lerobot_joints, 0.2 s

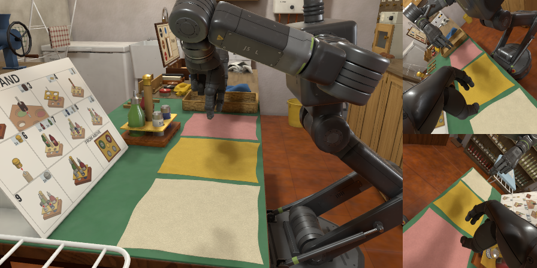R joints 109 14 -84 108 98 -58 6, 347 127 163, 0 0 -100, 0 100 0, 35, tips 15 22 124, 24 72 126, 6 72 125, -10 40 66, -22 39 60. L joints 106 83 -78 82 128 -112 -86, 366 471 184, 0 0 -100, 17 98 0, 37, tips 15 -20 124, 24 -72 125, 6 -72 125, -10 -40 66, -22 -39 60. Torso joints 194. Base. Camera 353 1146 385, 5 -93 -36, -100 -6 0
{"right_j1.pos": 108.9, "right_j2.pos": 13.7, "right_j3.pos": -83.6, "right_j4.pos": 108.0, "right_j5.pos": 98.4, "right_j6.pos": -58.0, "right_j7.pos": 6.3, "right_grip.pos": 37, "right_thumb_x.pos": 15.0, "right_thumb_y.pos": 21.6, "right_thumb_z.pos": 124.4, "right_index_x.pos": 23.9, "right_index_y.pos": 71.9, "right_index_z.pos": 125.7, "right_middle_x.pos": 6.0, "right_middle_y.pos": 72.0, "right_middle_z.pos": 124.9, "right_ring_x.pos": -10.0, "right_ring_y.pos": 40.4, "right_ring_z.pos": 66.0, "right_little_x.pos": -21.6, "right_little_y.pos": 39.2, "right_little_z.pos": 59.6, "left_j1.pos": 106.3, "left_j2.pos": 82.5, "left_j3.pos": -78.0, "left_j4.pos": 82.0, "left_j5.pos": 127.8, "left_j6.pos": -112.2, "left_j7.pos": -86.0, "left_grip.pos": 39, "left_thumb_x.pos": 14.7, "left_thumb_y.pos": -20.2, "left_thumb_z.pos": 124.1, "left_index_x.pos": 23.5, "left_index_y.pos": -72.5, "left_index_z.pos": 125.3, "left_middle_x.pos": 6.4, "left_middle_y.pos": -72.4, "left_middle_z.pos": 125.2, "left_ring_x.pos": -10.0, "left_ring_y.pos": -40.3, "left_ring_z.pos": 65.7, "left_little_x.pos": -21.7, "left_little_y.pos": -39.0, "left_little_z.pos": 59.5, "t1.pos": 194.0, "forward.pos": 0.0, "left.pos": 0.0, "turn_left.pos": 0.0}

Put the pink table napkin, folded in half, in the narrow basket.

{"right_j1.pos": 108.7, "right_j2.pos": 13.2, "right_j3.pos": -83.8, "right_j4.pos": 107.1, "right_j5.pos": 98.6, "right_j6.pos": -58.1, "right_j7.pos": 5.8, "right_grip.pos": 37, "right_thumb_x.pos": 14.8, "right_thumb_y.pos": 21.7, "right_thumb_z.pos": 124.4, "right_index_x.pos": 23.9, "right_index_y.pos": 71.9, "right_index_z.pos": 125.7, "right_middle_x.pos": 6.0, "right_middle_y.pos": 71.7, "right_middle_z.pos": 124.8, "right_ring_x.pos": -10.1, "right_ring_y.pos": 40.4, "right_ring_z.pos": 66.1, "right_little_x.pos": -21.4, "right_little_y.pos": 39.2, "right_little_z.pos": 59.7, "left_j1.pos": 106.0, "left_j2.pos": 82.0, "left_j3.pos": -78.2, "left_j4.pos": 80.9, "left_j5.pos": 127.6, "left_j6.pos": -112.3, "left_j7.pos": -86.7, "left_grip.pos": 39, "left_thumb_x.pos": 14.9, "left_thumb_y.pos": -20.0, "left_thumb_z.pos": 124.1, "left_index_x.pos": 23.4, "left_index_y.pos": -72.8, "left_index_z.pos": 125.0, "left_middle_x.pos": 6.4, "left_middle_y.pos": -72.5, "left_middle_z.pos": 125.2, "left_ring_x.pos": -10.1, "left_ring_y.pos": -40.3, "left_ring_z.pos": 65.4, "left_little_x.pos": -21.0, "left_little_y.pos": -39.8, "left_little_z.pos": 59.0, "t1.pos": 193.9, "forward.pos": -44.8, "left.pos": -27.7, "turn_left.pos": -2.6}
